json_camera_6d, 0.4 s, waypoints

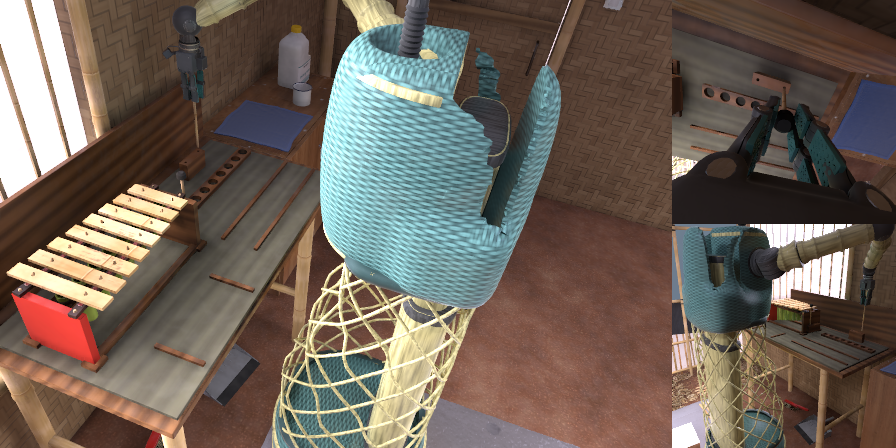R -461 -423 1665, -10 76 64, 33 -58 74, 22. Base. Camera 1084, 10 -76 -64
{"arm": {"position": [-0.461, -0.423, 1.665], "rotation": [-0.940, -0.282, 0.191, 0.326, -0.583, 0.744], "gripper": 0.022}, "base": [0.000, 0.000, 0.000]}

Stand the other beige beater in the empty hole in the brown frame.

{"arm": {"position": [-0.465, -0.403, 1.588], "rotation": [-0.941, -0.279, 0.193, 0.326, -0.585, 0.743], "gripper": 0.017}, "base": [0.000, 0.000, 0.000]}
